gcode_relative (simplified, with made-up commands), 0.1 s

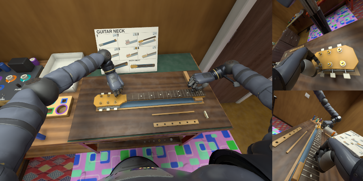R 469 -396 931, -6 34 -94, 9 94 33, 0, tips 21 44 80, 19 40 121, 6 43 75, -10 40 66, -22 39 60. L 522 49 922, 1 -1 -100, 94 35 1, 1, tips 16 -35 124, 16 -57 125, 7 -45 62, -10 -43 56, -22 -42 51. Base. Head -9 54. Camera 121 -11 1492, 58 -9 -81, -16 -99 0

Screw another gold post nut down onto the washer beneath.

T1 G91 G1 X0.0 Y0.0 Z0.0 A0.0 B0.0 C0.0 S0.2
T2 G91 G1 X-0.2 Y0.8 Z0.1 A-0.1 B0.0 C-11.3 S0.0
